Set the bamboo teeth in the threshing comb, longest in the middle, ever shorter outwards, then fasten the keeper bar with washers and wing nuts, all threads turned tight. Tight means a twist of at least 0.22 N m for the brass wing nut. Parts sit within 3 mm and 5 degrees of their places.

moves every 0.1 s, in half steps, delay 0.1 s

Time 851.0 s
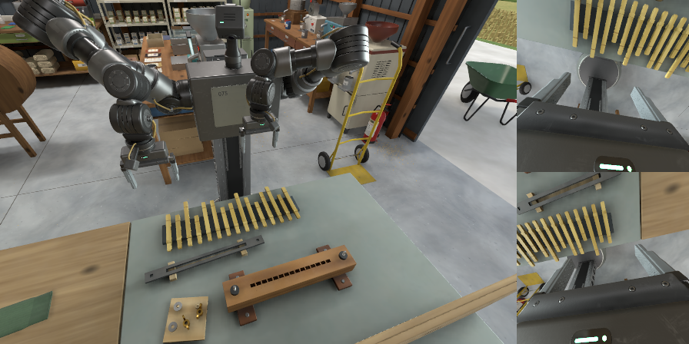C542 R425627376500600500405500470110e378528411 L503630425500600500405500470110e563544427

hold
B500500504
B500500515
B500500531
R504500500 B500500546
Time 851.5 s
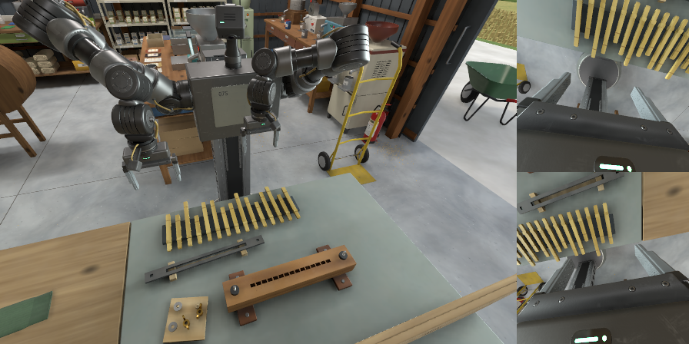C542 R428627375500600500405500468110e380528409 L505630426500600500405500467110e565544428

L505500502 B500500558
R506498500 L505500502 B500500566
B500500570
B500500572
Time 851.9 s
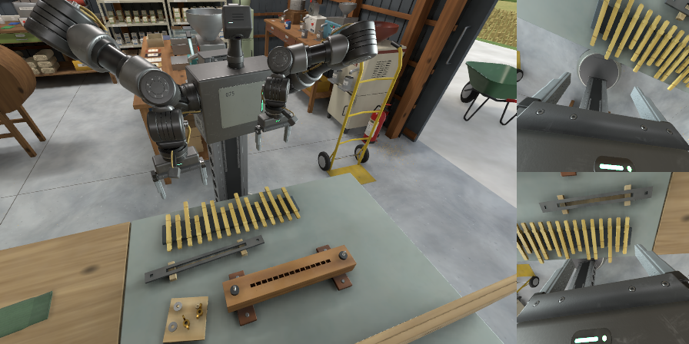C542 R451627369500600500413500451110e396528395 L518630433500600500413500451110e575544444

B500500569
B500500563
B500500553
B500500542
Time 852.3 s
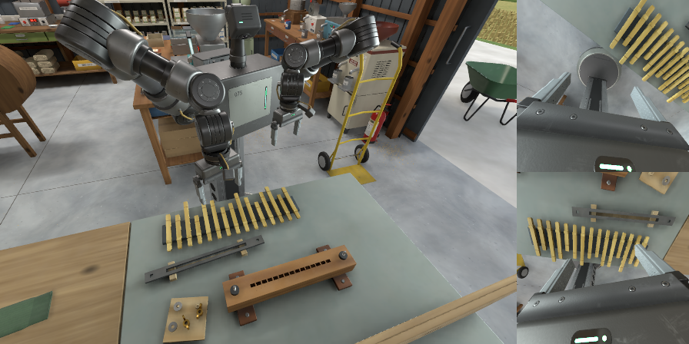C542 R478627367500600500424500435110e419528381 L530630443500600500424500435110e584544466

B500500527
R496500500 L497500499 B500500512
R493500499 L497500497 B495500502
B485500499
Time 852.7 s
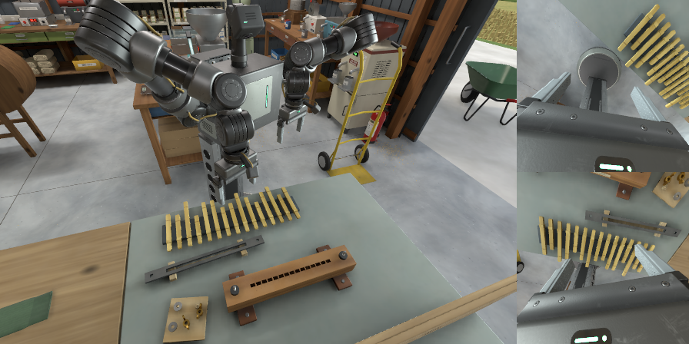C542 R487627368500600500429500430110e430528377 L534630447500600500429500430110e587544476

B473500499
R495496509 B462500500
B453500500
B445500500
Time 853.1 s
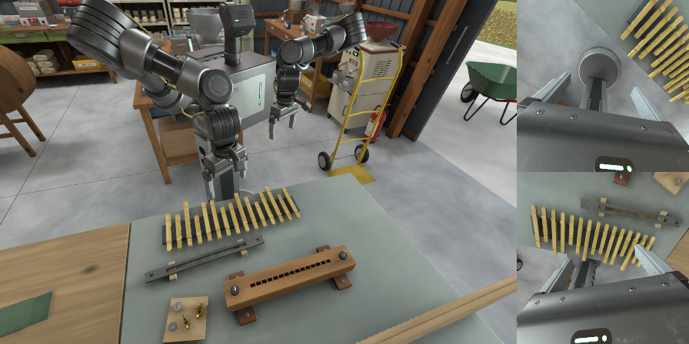C542 R477627376500600500429500430110e422528384 L525630456500600500429500430110e579544483

B439500500
B435500501
B433500501
B434500501
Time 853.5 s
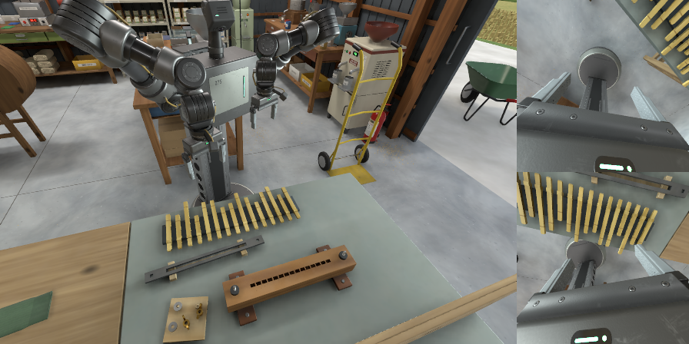C542 R458627395500600500429500430110e404528403 L506630475500600500429500430110e561544501

B437500500
B442500500
B448500500
B456500500
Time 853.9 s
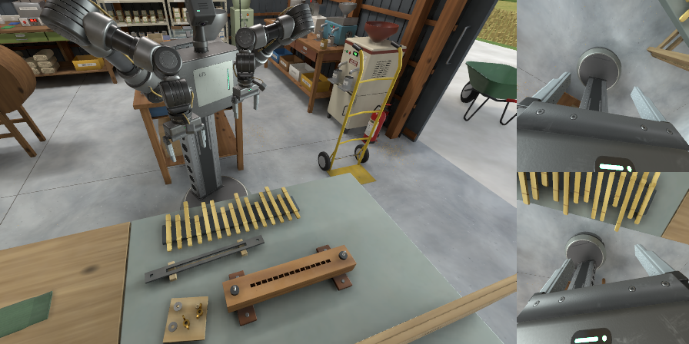C542 R440627415500600500429500430110e385528422 L487630494500600500429500430110e542544521

B467500500
B477500500
B489500500
B497500497
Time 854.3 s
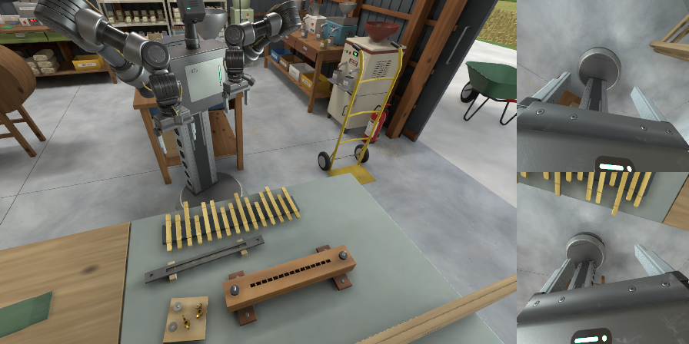C542 R430626425500600500429500430110e374528433 L477630504500600500429500430110e531544532

B501500489
B501500477
B500500466
R494498500 B499500456
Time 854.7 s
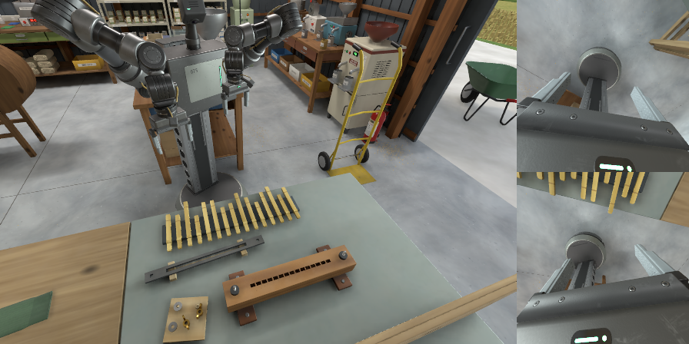C542 R425627423500600500426500433110e370528435 L476630500500600500426500433110e530544529

R494500500 B500500447
L497500499 B500500440
B500500434
R500500500 B500500428
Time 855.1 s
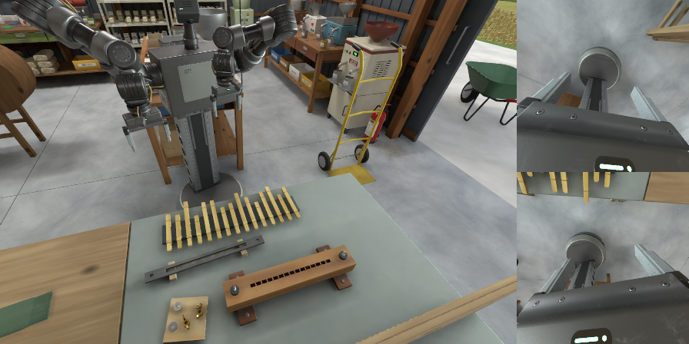C542 R403627424500600500416500446110e352528444 L466630492500600500416500446110e525544512

B500500423
B500500421
B500500420
B500500421
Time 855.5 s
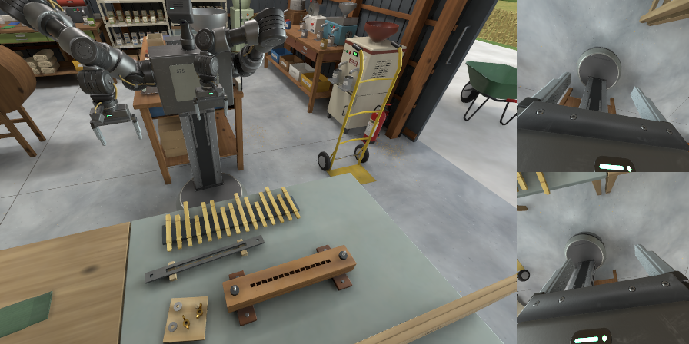C542 R373627431500600500406500467110e328528461 L450630483500600500406500467110e512544489

B500500423
R501498502 B500500426
B500500430
B500500436
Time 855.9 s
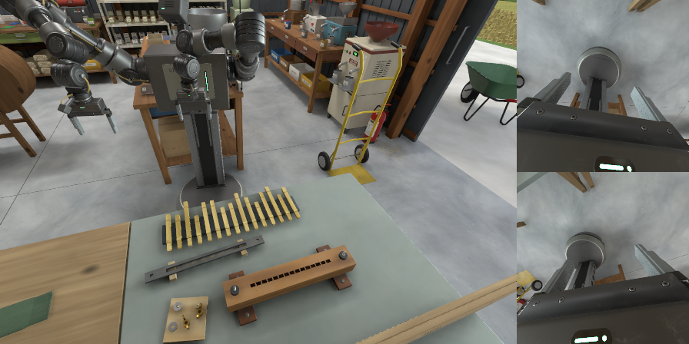C542 R349627443500600500401500486110e309528484 L434630478500600500401500486110e494544469

B500500444
R502500499 B500500452
B500500461
B500500472
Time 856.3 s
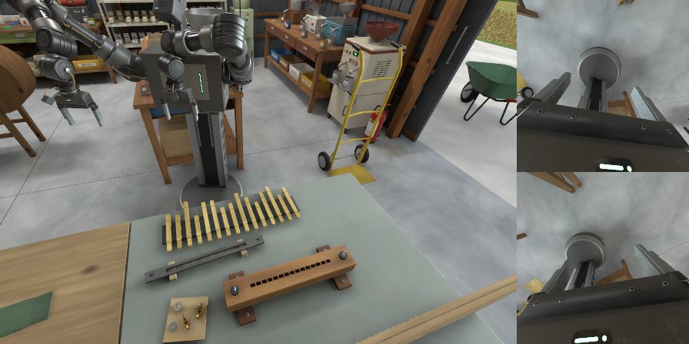C542 R329627458500600500400500505110e298528505 L419630476500600500400500505110e478544457

R504500498 B500500483
L504500500
hold
hold
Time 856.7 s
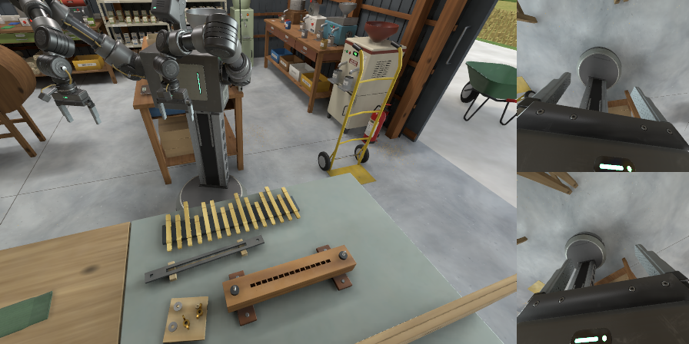C542 R325627462500600500400500510110e296528511 L416630476500600500400500510110e472544454

hold
hold
hold
L511506491500500500460
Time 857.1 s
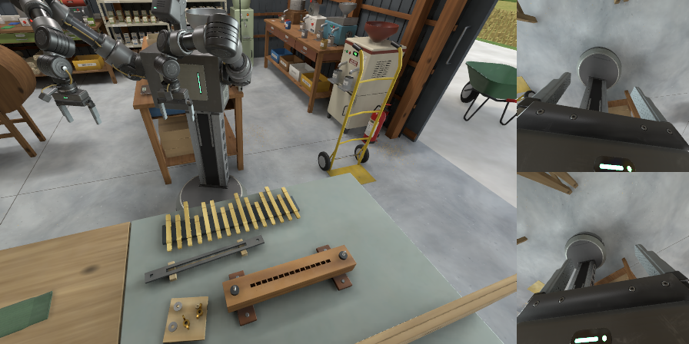C542 R325627461500600500400500510110e296528511 L416630476500600500400500510110e473544454

L528514480500498500460
L552528459500486500460e553510491
L571540442497468499460e570508492
L583546433494436500460e579518491
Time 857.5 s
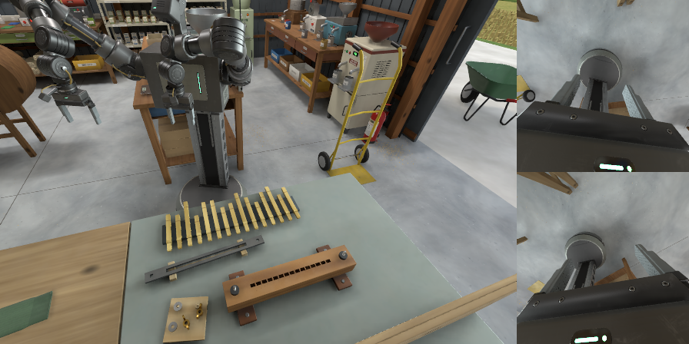C542 R325627461500600500400500510110e296528511 L423634471500600500400500504070e478546452

L587548433491406499463e579530487
L585548434490386502500e575536488
L583546435488380503500e567518500
L583544435487380505500e563514506
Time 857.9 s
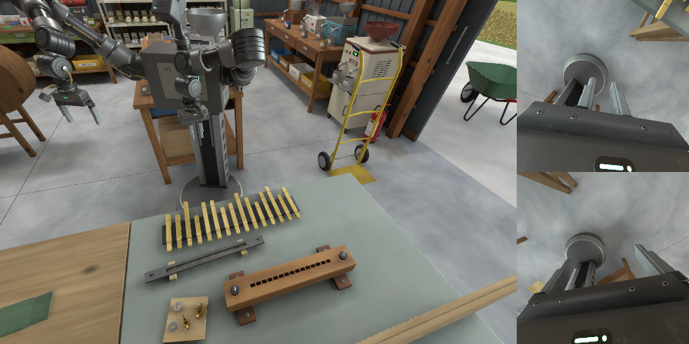C542 R325627461500600500400500510110e296528511 L440643457501600495418498443026e493551450

L581544436485382506500e564524502
L581544436486380508500e566538498
L581546436485380511500e565544499
L581546436486382512500e568548502
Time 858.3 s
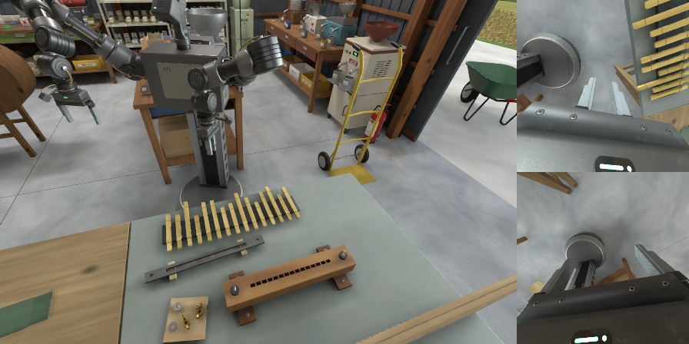C542 R325627461500600500400500510110e296528511 L456652445504599488486489402026e507556450

L581546436485382515500e568548506
L581544436484382518500e567548511
L580544436482384518500e564548512
L580544436482384520500e563552515
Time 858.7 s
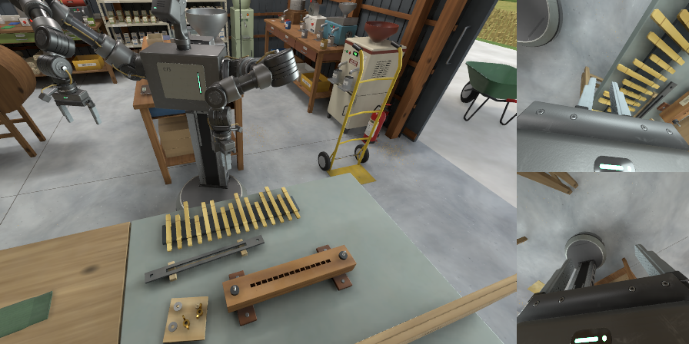C542 R325627461500600500400500510110e296528511 L472661432505598482562482424026e520565452

L581546434481382523500e557548517
L583546433480384526500e556554520
L584548432480390526500e557562522
L581552436484414520500
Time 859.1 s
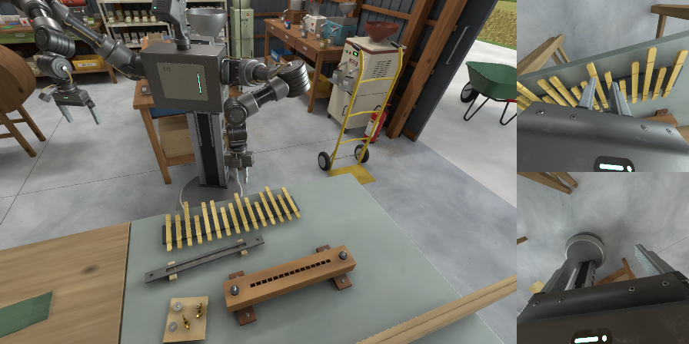C542 R325627461500600500400500510110e296528511 L488671419508597475599491494026e532575455

L573556441489442515500
L549550458494470507500
L525540477
L506522489
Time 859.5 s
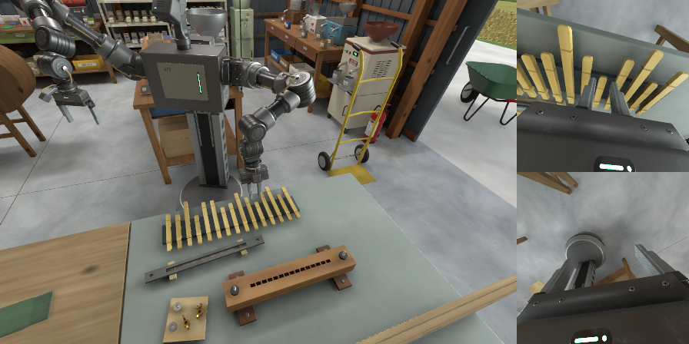C542 R325627461500600500400500510110e296528511 L501680410509596473596500530026e540586458

L499508498
hold
hold
hold
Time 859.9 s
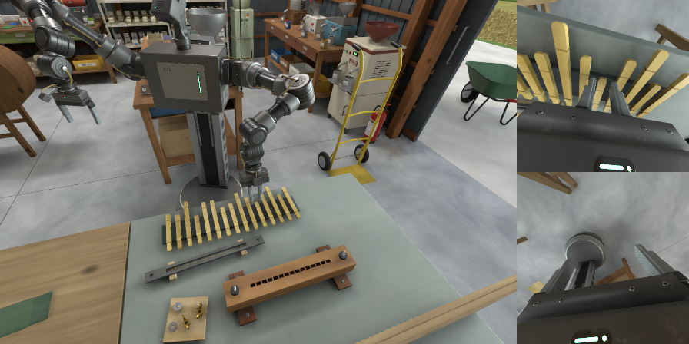C542 R325627461500600500400500510110e296528511 L502683408509596472595499530026e540588458

L497516499
L496530500
L496530500
L497518499499502503474
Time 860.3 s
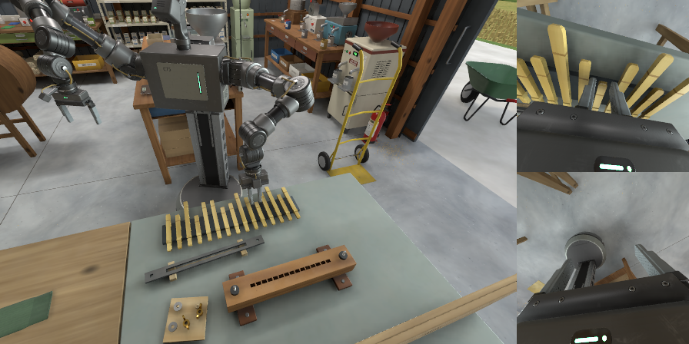C542 R325627461500600500400500510110e296528511 L501687408509596472595499530026e539590457

hold
hold
hold
hold
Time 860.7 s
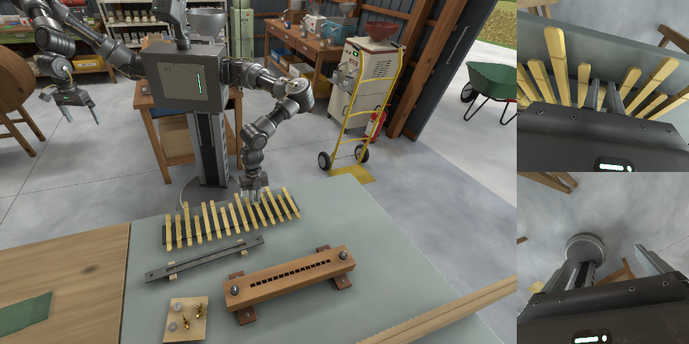C542 R325627461500600500400500510110e296528511 L501688408508596472596501529015e540592457

hold
L500496500
L503484501
L504466498498496501500
L518444482493480503500
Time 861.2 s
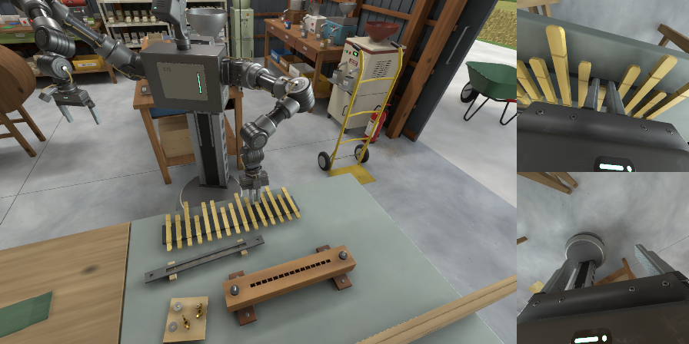C542 R325627461500600500400500510110e296528511 L501686408508595471596501529015e540591458

L536430461484458509500
L549434445471432519500e526478526
L557448439461414527500e529492527
L558458437456406534500
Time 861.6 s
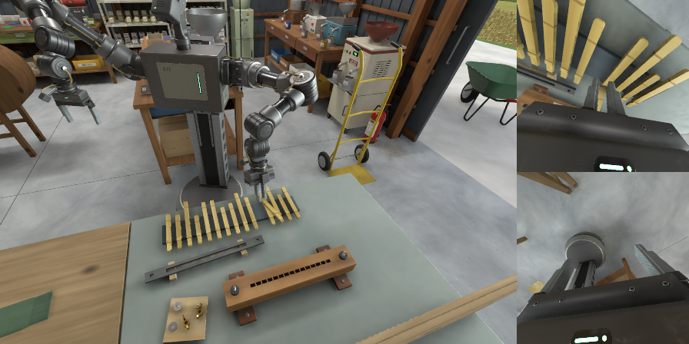C542 R325627461500600500400500510110e296528511 L508674400511592462580515558015e543586461

L560458436453406539500
L556458437452410546500
L557458439450412551500
L557458439450416556500e528518530
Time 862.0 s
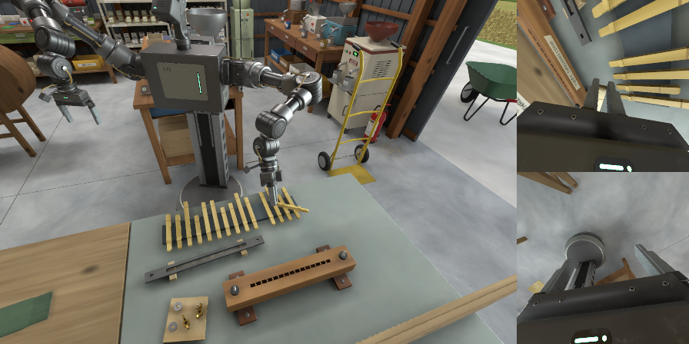C542 R325627461500600500400500510110e296528511 L520666388517581443523553582015e549588467

L559458439447420559500e526520526
L556458437446424562500e522524526
L556458437443428567500e522530526
L557460439443434571500e523534523
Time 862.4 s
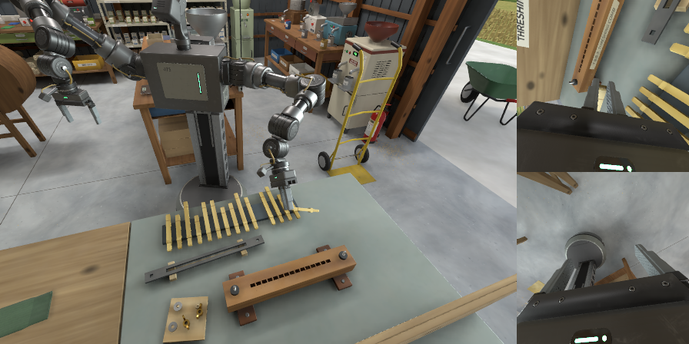C542 R325627461500600500400500510110e296528511 L531658375523565428456573552015e554593472

L557458439442440574500e519532520
L557458439442444579500e511534517
L555456436440450579500e508532508
L560454431440456579500e500530500
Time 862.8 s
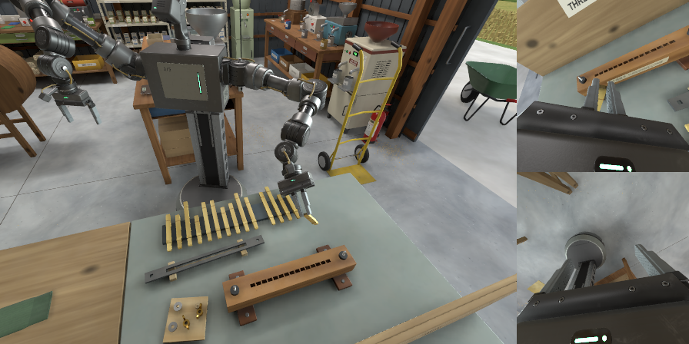C542 R325627461500600500400500510110e296528511 L543649363526547416412548499015e557599475

L564452425445464575500
L563456413461478553500
L555470408480490526500
L536492424492498508500
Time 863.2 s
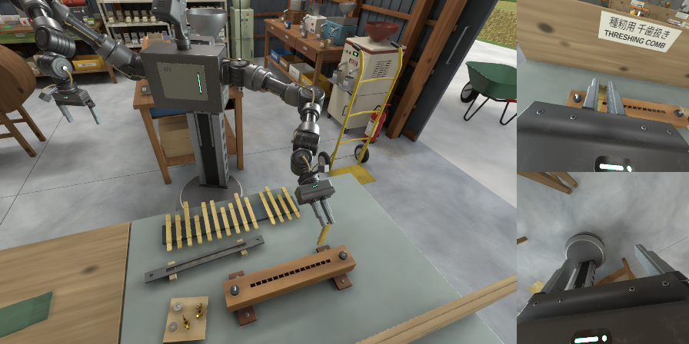C542 R325627461500600500400500510110e296529511 L556641348529531409405502470015e555604473

L516510450
L503520477
L499516492
L499510498
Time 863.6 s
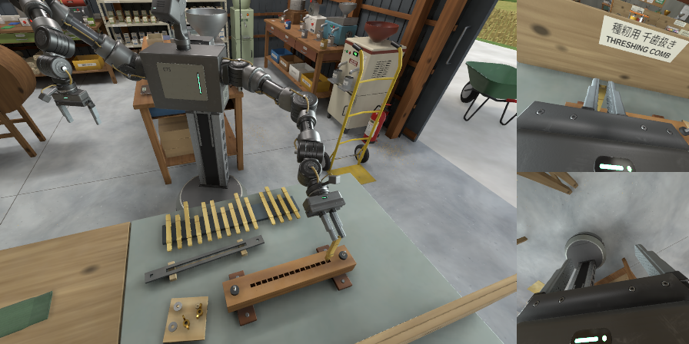C542 R325627461500600500400500510110e296529511 L559642339529529409405499470015e547607464

hold
hold
hold
hold
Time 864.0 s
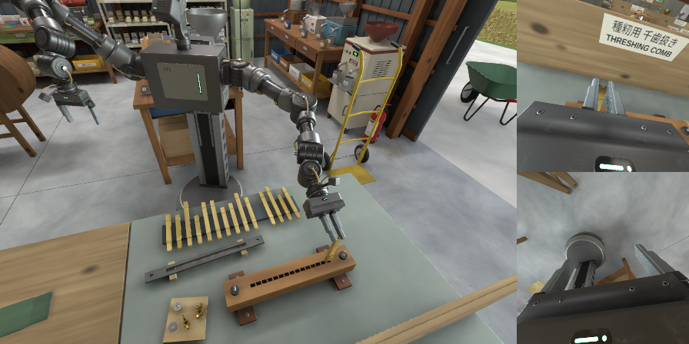C542 R325627461500600500400500510110e296529511 L559643338529529409405500470015e547608464

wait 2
L500500500500500496500
L500502500503500492500
L500504500
L500506500
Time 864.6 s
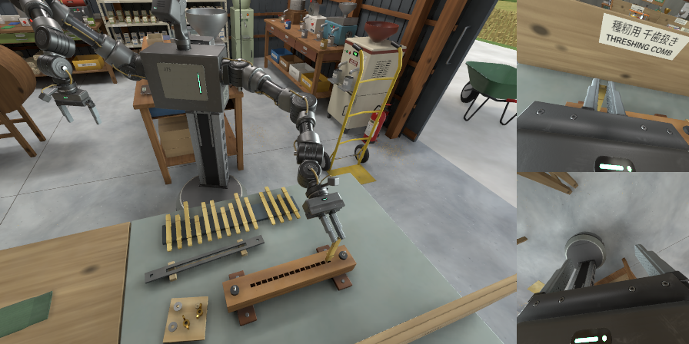C542 R325627461500600500400500510110e296529511 L559643338529529409405502470015e546608464

L500510500
L500512500
L500512500
L501512502
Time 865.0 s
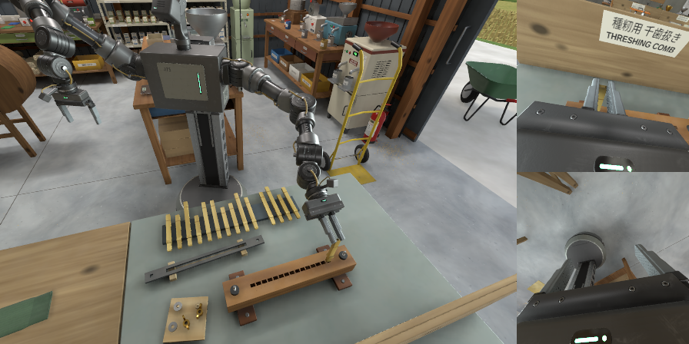C542 R325627461500600500400500510110e296529511 L559645338530530409405503470015e546609463

L501512502
L500512500
L500512500
L500512500
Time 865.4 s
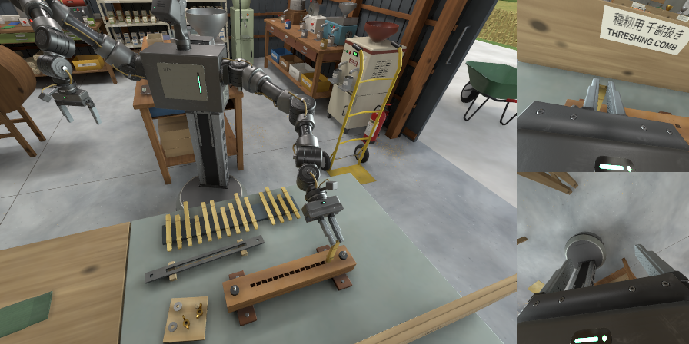C542 R325627461500600500400500510110e296529511 L559648338529530409405503470015e545610463

L500512500
L498512501e497500497
L498512501
L498510501
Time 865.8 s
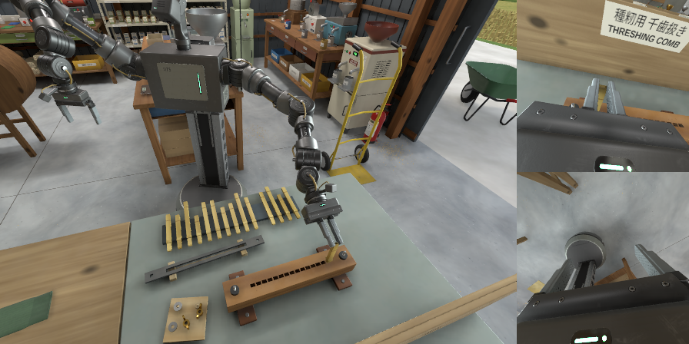C542 R325627461500600500400500510110e296529511 L559650338530530409405503470015e545611463

L500508500
hold
hold
hold
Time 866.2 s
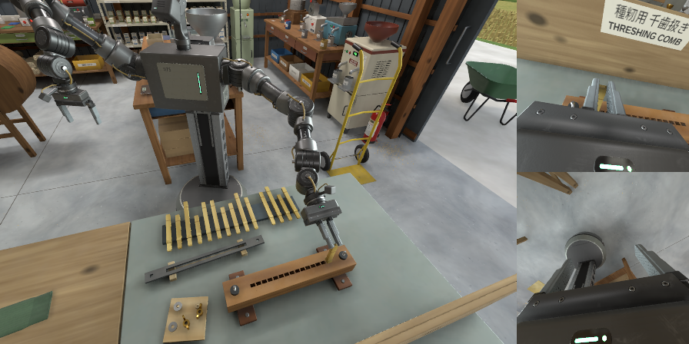C542 R325627461500600500400500510110e296529511 L559652338530530409405503470015e544612462

hold
L500498500500500500511
hold
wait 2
L499500503
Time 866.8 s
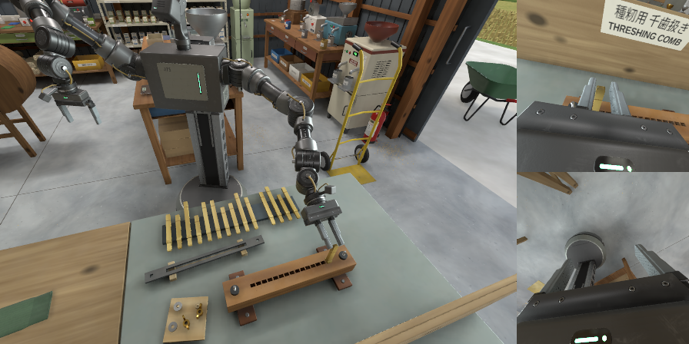C542 R325627461500600500400500510110e296529511 L559652338530530409405503470026e544611462

L494498518
L488498538500500496500
L478506566513508479500
L466516586529518460500
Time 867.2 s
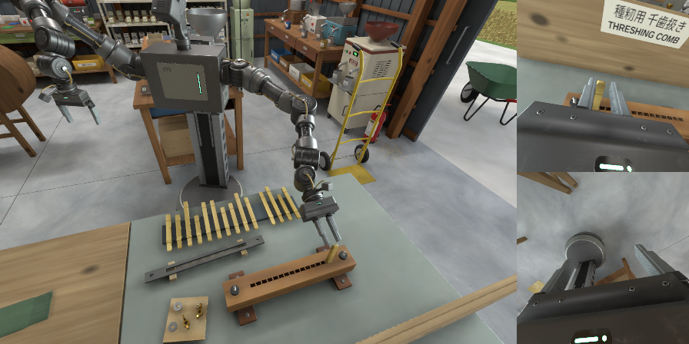C542 R325627461500600500400500510110e296529511 L558652343530530409405506470026e548611465

L462522592546530439500e546454548
L461528588557540424500e531446533
L465530582563550417500
L466532579563556417500
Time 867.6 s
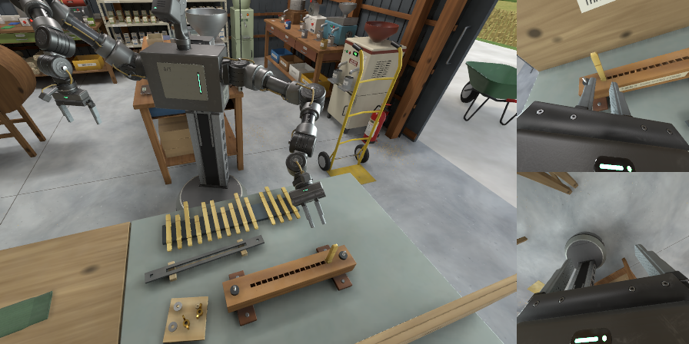C542 R325627462500600500400500510110e296528511 L550656360527545415414550499026e556603474

L467530581562562420500
L466532584562566424500
L465530582561572429500
L465530582558576432500
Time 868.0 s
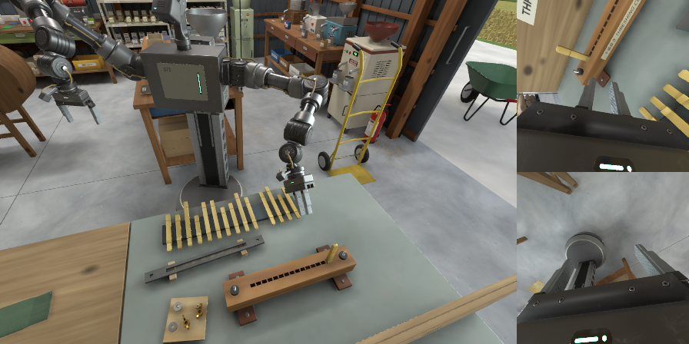C542 R325627461500600500400500510110e296529511 L544662376523565427460574554026e559596478

L467530581556582437500e497464499
L467532581556586442500e495466498
L467530581554590447500
L465532582553594450500
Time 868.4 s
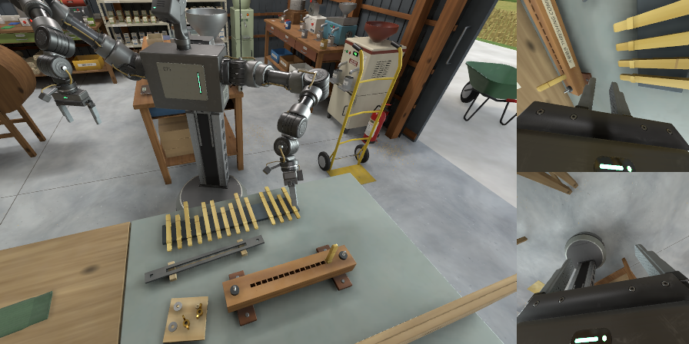C542 R325627461500600500400500510110e296528511 L537668392517581444528551581026e559590478

L465530582551598457500
L463532583549600462500
L463538587540590472500
L464544585533572480500
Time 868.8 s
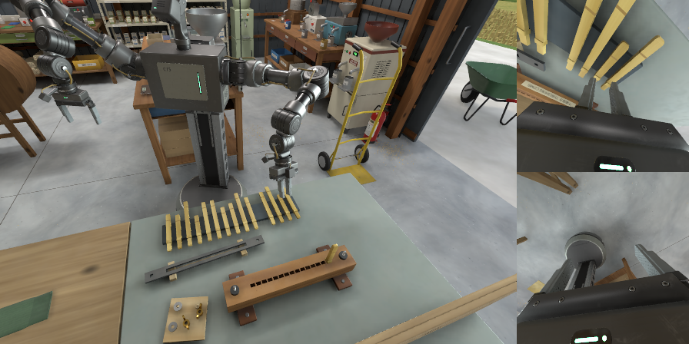C542 R325627461500600500400500510110e296528511 L531673406512591461579515559026e558587477

L476544562520542490500
L486540534509518496500
L495526513
hold
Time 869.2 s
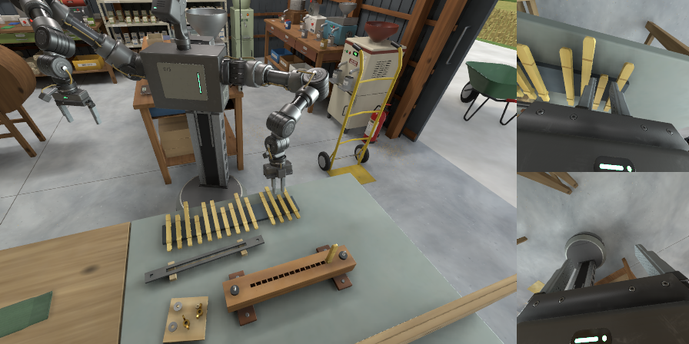C542 R325627461500600500400500510110e296528511 L525681418509595471596500530026e558589477

hold
hold
hold
L500518500
L500536500
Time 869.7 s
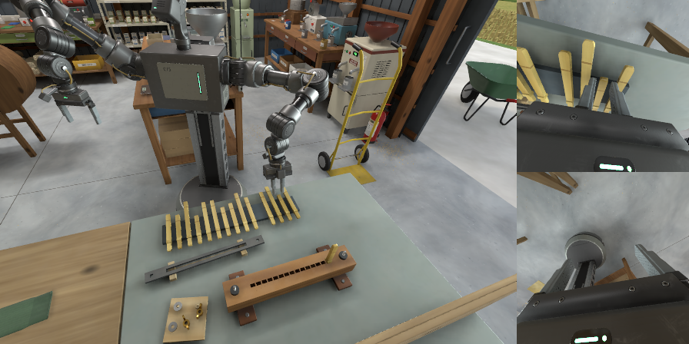C542 R325627461500600500400500510110e296528511 L525683419509596472596500529026e558590477

L501536502
L500520500500500500474
L500508500
hold
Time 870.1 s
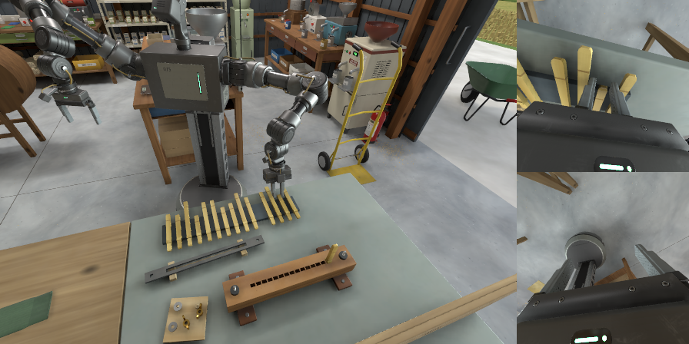C542 R325627461500600500400500510110e296528511 L525689419509596472596500530024e558592476

hold
L500498500
L500484500
L500466496498496501500
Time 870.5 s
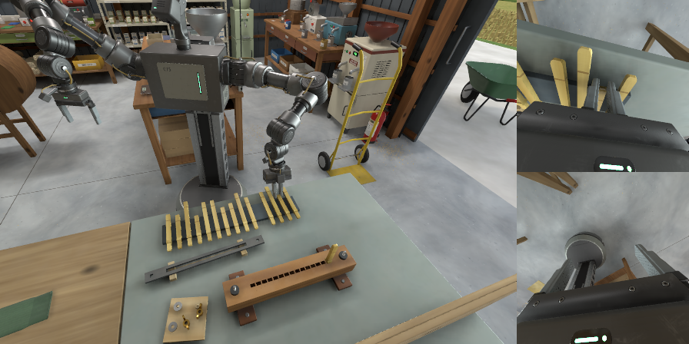C542 R325627461500600500400500510110e296528511 L525689419509596472596500530015e558592476

L508442477491480504500
L517430454482458510500
L524432434471432519500
L527444426461414527500
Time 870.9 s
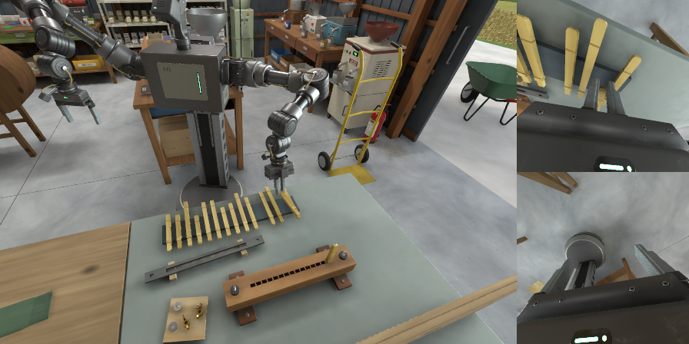C542 R325627461500600500400500510110e296528511 L527677413510594466588507547015e558589478

L529452423456406536500
L529454423454406541500
L527454424451410544500e503508501
L527454424449412549500e502506499
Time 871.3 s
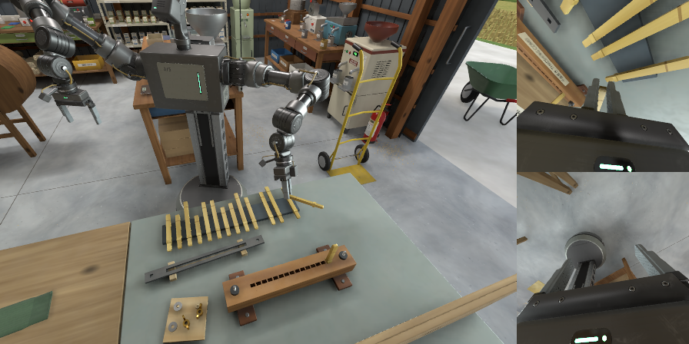C542 R325627461500600500400500510110e296528511 L533668398516584448539543581015e559590479

L527454424449416554500
L529454425447420559500
L529454425445424564500
L527454426443430567500
